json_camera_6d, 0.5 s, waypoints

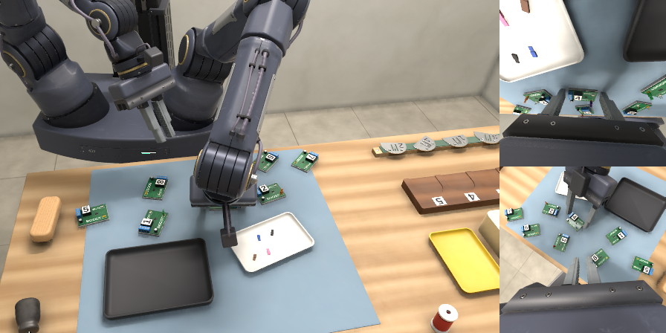R -164 -63 849, 33 87 36, -65 49 -58, 13. L -51 69 848, -6 28 96, -100 1 -6, 66. Camera 636, 4 -74 -67
{"right": {"position": [-0.164, -0.063, 0.849], "rotation": [0.685, 0.043, -0.727, -0.648, 0.491, -0.582], "gripper": 0.013}, "left": {"position": [-0.051, 0.069, 0.848], "rotation": [0.026, 0.959, -0.282, -0.998, 0.008, -0.065], "gripper": 0.066}}

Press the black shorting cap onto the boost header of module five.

{"right": {"position": [-0.167, -0.073, 0.838], "rotation": [0.737, 0.020, -0.676, -0.584, 0.523, -0.621], "gripper": 0.013}, "left": {"position": [-0.047, 0.049, 0.822], "rotation": [0.171, 0.934, -0.314, -0.983, 0.143, -0.112], "gripper": 0.066}}
